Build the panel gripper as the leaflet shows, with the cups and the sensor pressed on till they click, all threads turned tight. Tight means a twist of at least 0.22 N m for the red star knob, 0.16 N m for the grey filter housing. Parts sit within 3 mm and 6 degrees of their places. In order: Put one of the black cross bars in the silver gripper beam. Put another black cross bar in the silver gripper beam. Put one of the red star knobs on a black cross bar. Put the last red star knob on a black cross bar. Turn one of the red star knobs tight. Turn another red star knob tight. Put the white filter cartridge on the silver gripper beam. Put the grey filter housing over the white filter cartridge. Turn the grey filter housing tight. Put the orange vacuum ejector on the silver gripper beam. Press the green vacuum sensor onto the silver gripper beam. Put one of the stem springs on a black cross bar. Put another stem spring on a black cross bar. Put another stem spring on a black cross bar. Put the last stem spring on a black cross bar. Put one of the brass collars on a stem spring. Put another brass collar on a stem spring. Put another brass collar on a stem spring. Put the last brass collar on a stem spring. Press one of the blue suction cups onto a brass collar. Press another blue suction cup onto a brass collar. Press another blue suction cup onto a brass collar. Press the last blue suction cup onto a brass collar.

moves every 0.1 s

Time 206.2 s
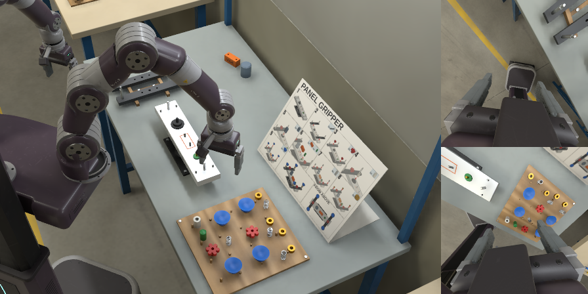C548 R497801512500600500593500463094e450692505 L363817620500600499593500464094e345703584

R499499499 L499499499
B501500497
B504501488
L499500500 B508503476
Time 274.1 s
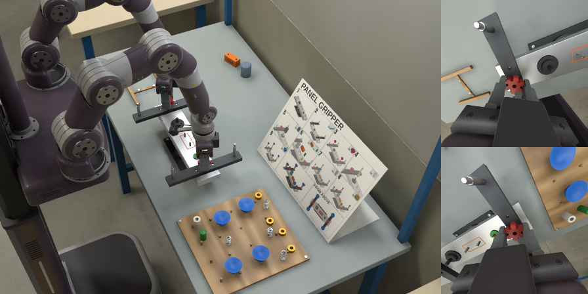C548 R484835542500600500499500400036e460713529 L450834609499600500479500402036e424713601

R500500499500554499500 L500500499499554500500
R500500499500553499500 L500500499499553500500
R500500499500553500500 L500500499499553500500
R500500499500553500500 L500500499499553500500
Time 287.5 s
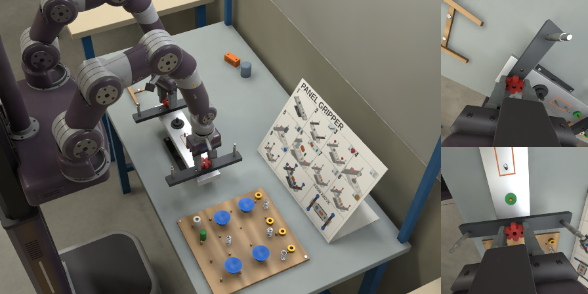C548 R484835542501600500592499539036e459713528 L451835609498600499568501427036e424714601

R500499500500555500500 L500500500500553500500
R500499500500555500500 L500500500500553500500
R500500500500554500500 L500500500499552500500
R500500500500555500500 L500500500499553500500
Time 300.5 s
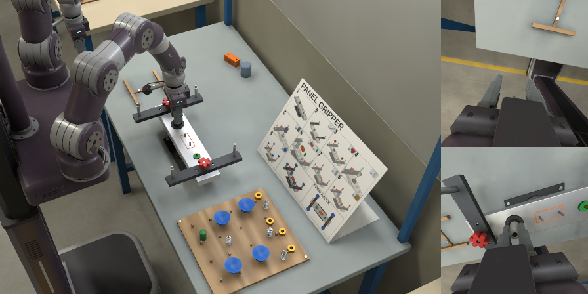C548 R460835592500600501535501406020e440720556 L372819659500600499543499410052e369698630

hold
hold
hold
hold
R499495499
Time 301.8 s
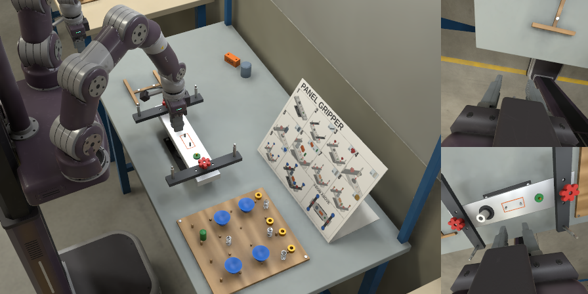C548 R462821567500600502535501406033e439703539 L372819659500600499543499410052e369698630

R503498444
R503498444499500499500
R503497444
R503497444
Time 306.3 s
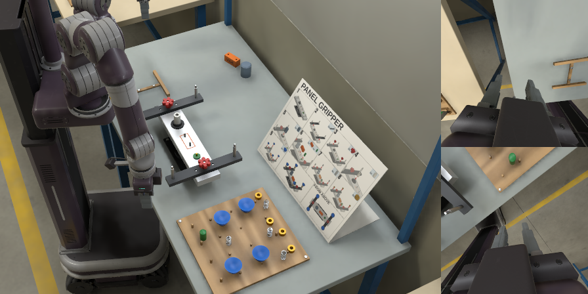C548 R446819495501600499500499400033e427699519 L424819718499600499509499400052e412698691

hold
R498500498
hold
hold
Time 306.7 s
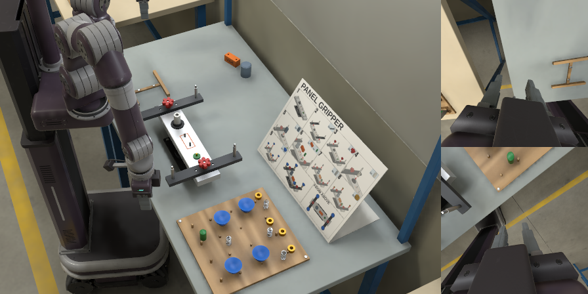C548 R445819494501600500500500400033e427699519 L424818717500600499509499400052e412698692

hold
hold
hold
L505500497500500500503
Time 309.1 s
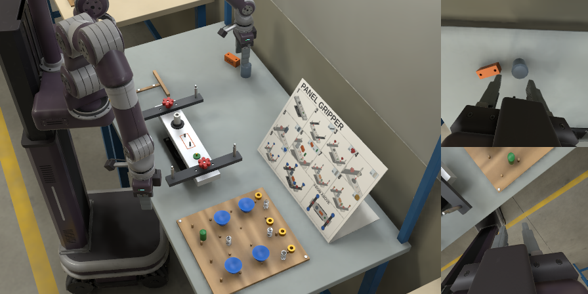C548 R446819494501600500500500400033e427699519 L517841677498600500530500405055e466737667

L514510494
L505505498
L501501501
hold
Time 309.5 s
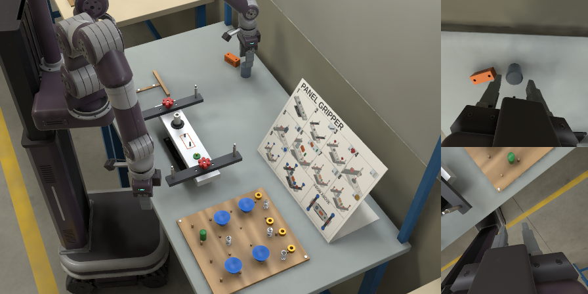C548 R445819494501600500500500400033e427699519 L520843676499600500530500405055e468742666

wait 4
L499499501
hold
L499499501
hold
hold
L499500501500501500500
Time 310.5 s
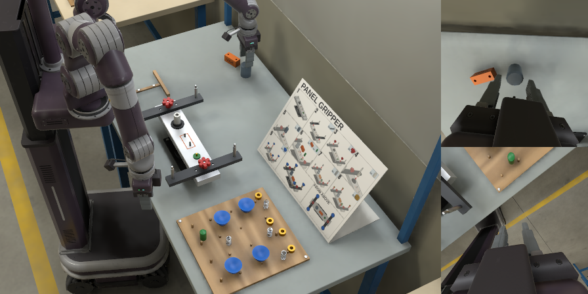C548 R446819494501600500500500400033e427699519 L520843677499600500530500405055e468742666

L499503501500503500500
L499508500500506500500
L499513500500507500500
L499517500
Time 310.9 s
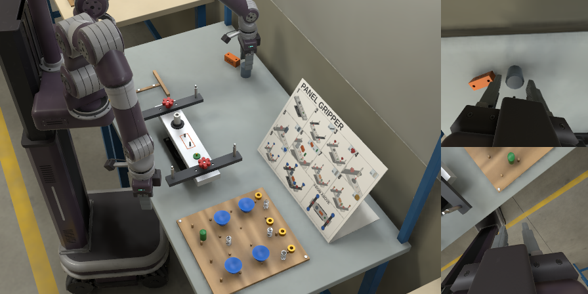C548 R446819494501600500500500400033e427699519 L520848677499600500522500402055e468745666

L499519501
L499518501
L499513501
L498507500
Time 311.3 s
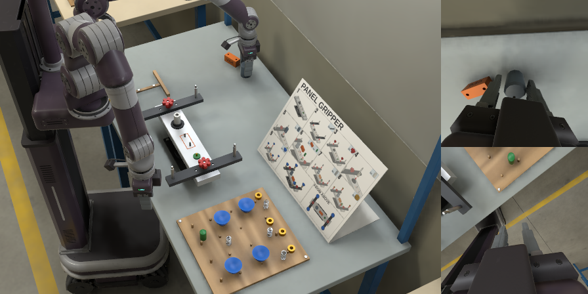C548 R446819494501600500500500400033e427699519 L520855677499600500522500402055e469752666

hold
L499499500
L499499500500500500460
L499499500500500500460
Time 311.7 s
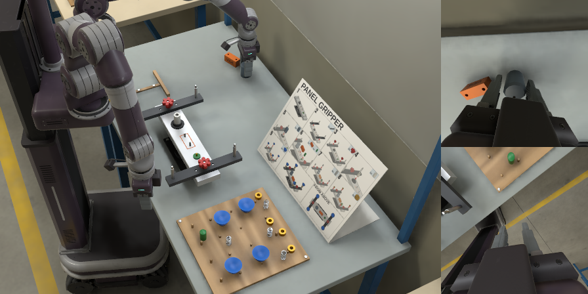C548 R446819494501600500500500400033e427699519 L520855677499600500522500402040e469752666

L499499501500500500460
L499499501500500500490
L499498500500500500490
L500492500500500500490
L499485500
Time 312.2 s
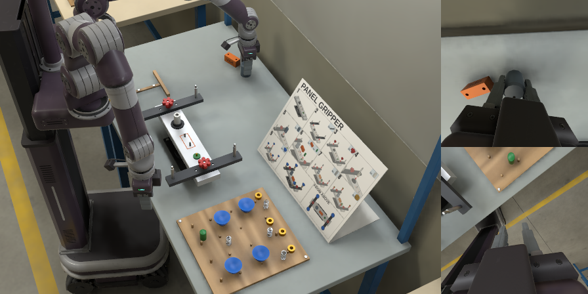C548 R446819494501600500500500400033e427699519 L520854677499600500522500402040e469752666

L498477499500495500500
L497470496500490500500
L494468489500485500500
L491470482500482500500
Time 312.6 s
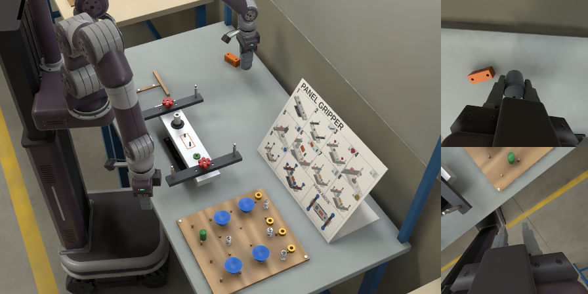C548 R446819494501600500500500400033e427699519 L519843674500600500535500406040e467740665

L488474474499481501500
L486479469499481501500
L484484464500481501500
L481488460500481501500
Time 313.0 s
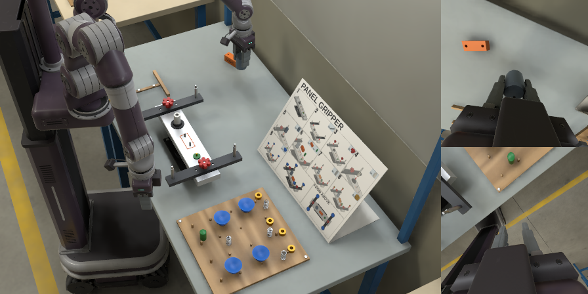C548 R446819494501600500500500400033e427699519 L513834662499600500560501420040e464728657

L480490458499481500500
L478491458499481500500
L477492458499481501500
L476492459499481501500
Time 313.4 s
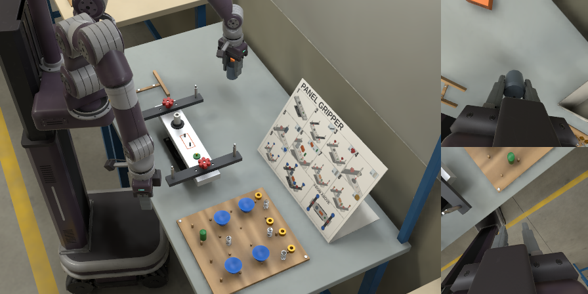C548 R446819494501600500500500400033e427699519 L505830643499600500580501440040e460720646

L474493460500481500500
L472492461500481500500
L471492462499481501500
L470492463499481501500
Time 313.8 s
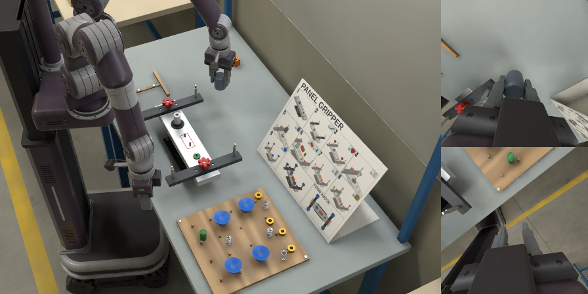C548 R446819494501600500500500400033e427699519 L495827629500600501593501462040e453713636

L468492464499481501500
L467492464499480500500
L466492465500480500500
L465492466500481501500
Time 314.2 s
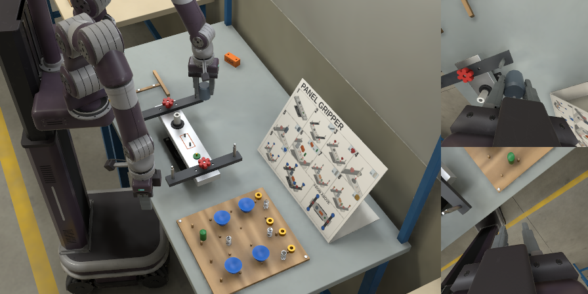C548 R446819494501600500500500400033e427699519 L480823611500600501600500495040e445708626

L464492467499481501500
L464493468499481501500
L466495471499482501500
L470498474499484500500
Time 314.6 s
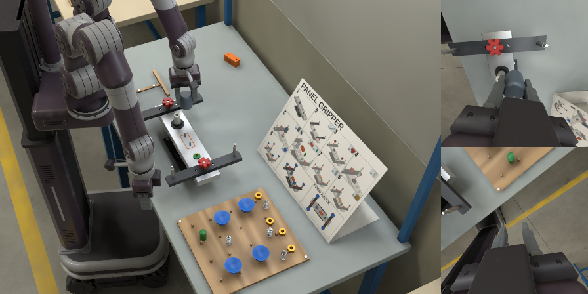C548 R446819494501600500500500400033e427699519 L465821597499600501597500522040e436704619

L479502482500489500500
L488505490500493501500
L494504496
hold
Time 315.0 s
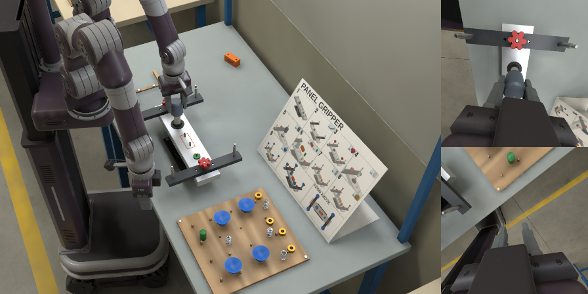C548 R445819494501600500500500400033e427699519 L459822592499600501594501534040e434705615

L499499501
hold
hold
hold
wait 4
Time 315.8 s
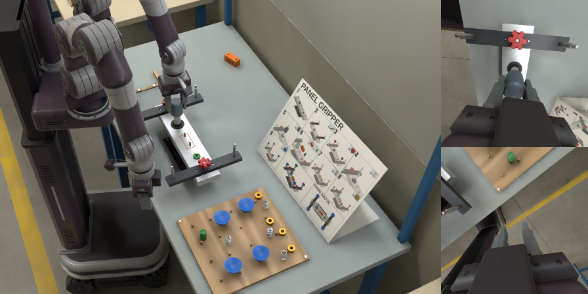C548 R446819494501600500500500400033e427699519 L459822592499600501594501534040e434704615

L499501501
L499503501
L499505501
L499505501
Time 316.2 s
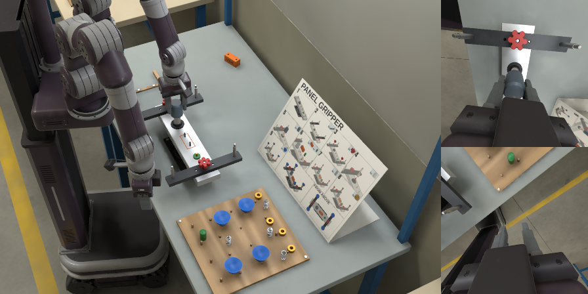C548 R446819494501600500500500400033e427699519 L459824592499600501594501534040e434705614

L500505501
L500505501
L499505501
L499504501
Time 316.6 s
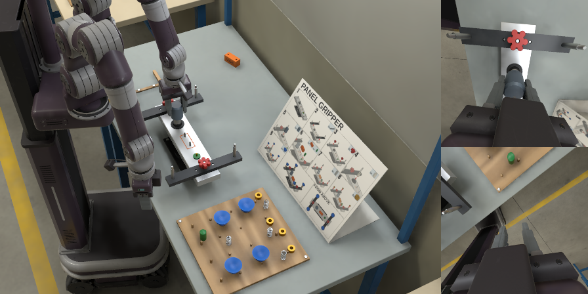C548 R446819494501600500500500400033e427699519 L459826592499600501594501534040e435707613

L499504501
L499505501
L499505501
L499505501
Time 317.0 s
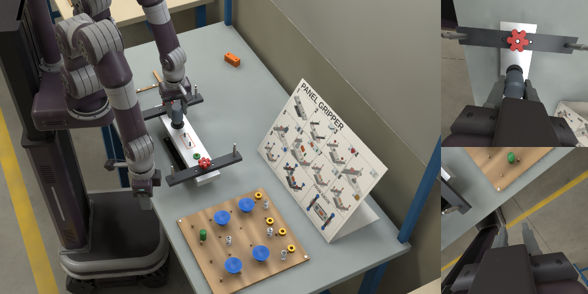C548 R446819494501600500500500400033e427699519 L459829592499600501594501534040e436709612

L499505501
L500505501
L500504501
L499504501
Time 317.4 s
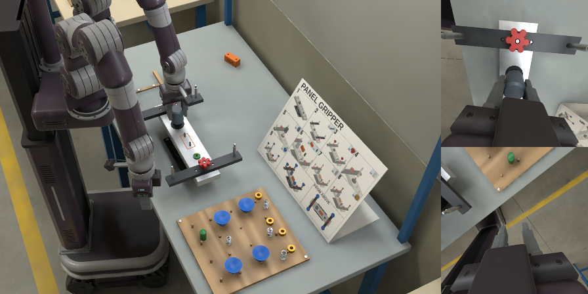C548 R446819494501600500500500400033e427699519 L459831592499600501594501534040e437711612

L499505501
L499505501
L499504501
L499504501
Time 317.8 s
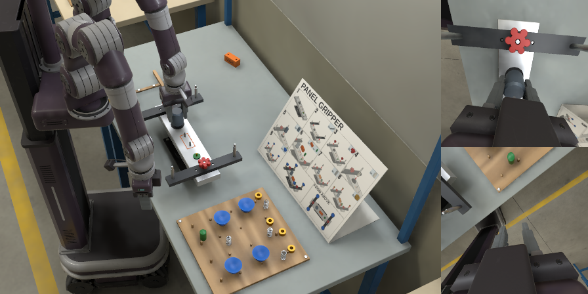C548 R446819494501600500500500400033e427699519 L459834592499600501594501534040e438713611

hold
hold
L500499500
hold
hold
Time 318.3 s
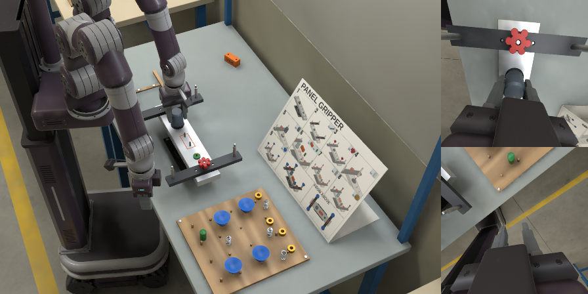C548 R445819494501600500500500400033e427699519 L459834592499600501594501534040e438713611

L500500500499507500500
L500500500499516500500
L500500500500532500500
L500500500499547500500
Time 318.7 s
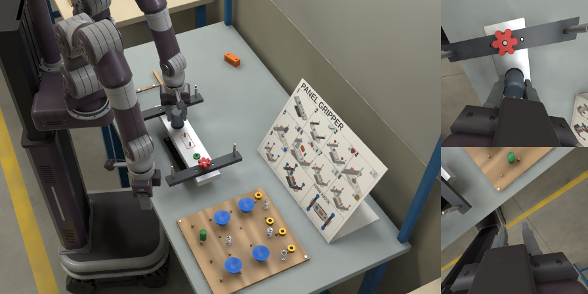C548 R445819494501600500500500400033e427699519 L459834592499600501600501509040e438713611

L500500500499554500500
L500500500500555500500
L500500500500555500500
L500500500499555500500
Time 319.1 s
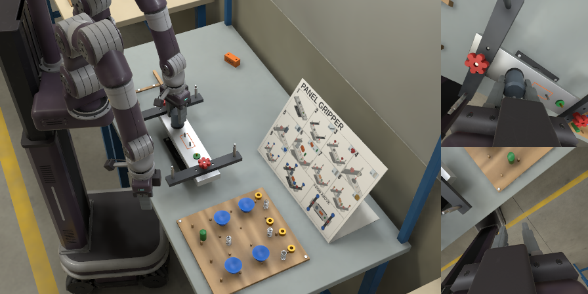C548 R445819494501600500500500400033e427699519 L459834592499600501567501426040e438713611

L500500500500556500500
L500500500500556500500
L500500500500555501500
L500500500500555500500
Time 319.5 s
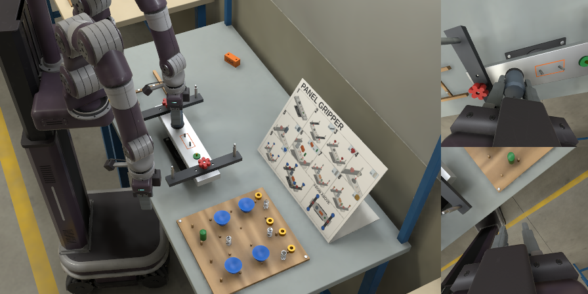C548 R445819494501600500500500400033e427699519 L459834592499600501491501400040e438713611

L500500500500556500500
L500500500500556500500
L500500500500555500500
L500500500500555500500
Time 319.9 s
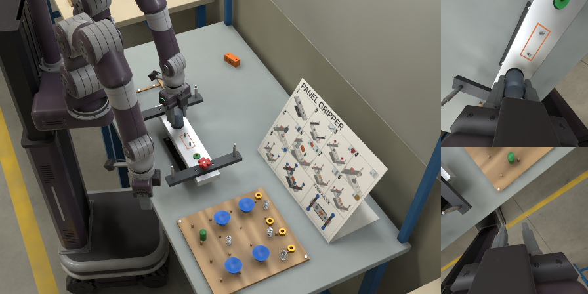C548 R445819494501600500500500400033e427699519 L459834592499600501421500439040e438713611

L500500500500556500500
L500500500500556500500
L500500500500555500500
L500500500500555500500
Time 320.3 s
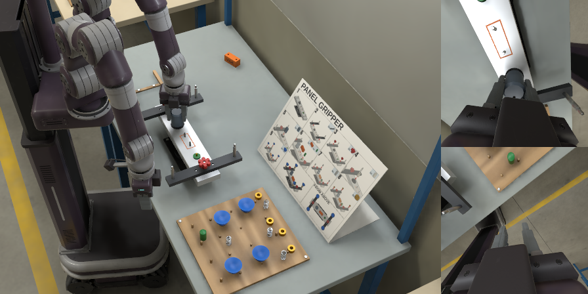C548 R445819494501600500500500400033e427699519 L459834592499600500402499518040e438713611

L500500500500556500500
L500500500500556500500
L500500500500555500500
L500500500500555500500
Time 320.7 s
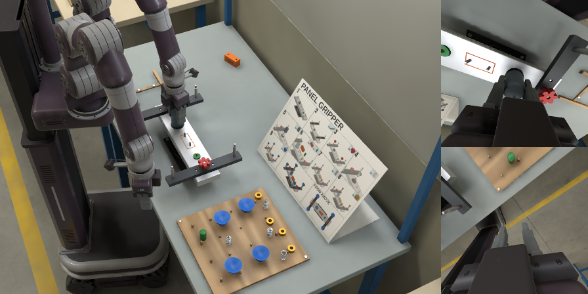C548 R445819494501600500500500400033e427699519 L459834592499600500447499585040e438713611

L500500500500555500500
L500500500500555500500
L500500500500555500500
L500500500500552500500
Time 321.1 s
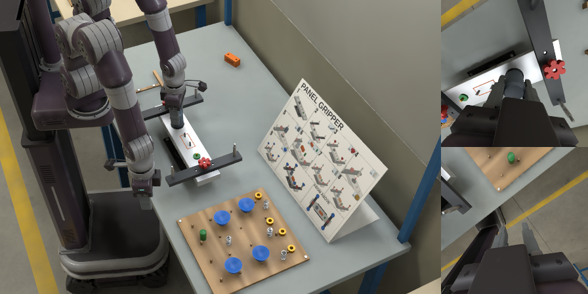C548 R445819494501600500500500400033e427699519 L459834592499600501527500596040e438713611

L500500500500534500500
L500500500500513500500
hold
hold
L500499501500500500500
